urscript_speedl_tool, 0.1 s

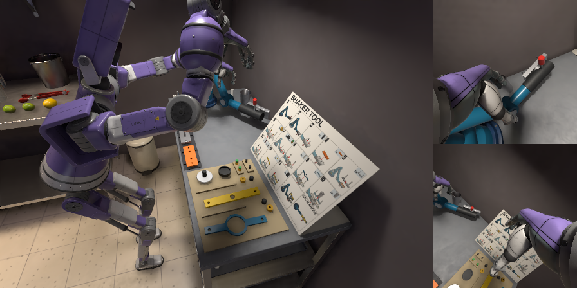R 52 293 736, 0 100 0, 87 0 49, 96, tips 15 -12 123, 21 106 124, 4 106 125, -13 107 122. L 52 551 1158, -1 100 -1, -87 -1 -50, 75, tips 15 -2 124, 24 -92 126, 6 -92 125, -10 -40 66. Base. Camera 796, -1 65 76, 100 1 0

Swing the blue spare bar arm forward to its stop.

speedl(in_tool([0.000, 0.000, 0.000, 0.00, 0.00, 0.00]), a=5) # right
rq_move(0) # right
set_thumb([0.000, 0.000, 0.000]) # right
set_index([0.000, 0.000, 0.000]) # right
set_middle([0.000, 0.000, 0.000]) # right
set_ring([0.000, 0.000, 0.000]) # right
speedl(in_tool([0.039, -0.145, 0.175, 0.02, 0.04, -0.18]), a=5) # left
rq_move(54) # left
set_thumb([0.000, 0.000, 0.000]) # left
set_index([0.000, 0.000, 0.000]) # left
set_middle([0.000, 0.000, 0.000]) # left
set_ring([0.000, 0.000, 0.000]) # left
set_base([0.000, 0.000, 0.00])
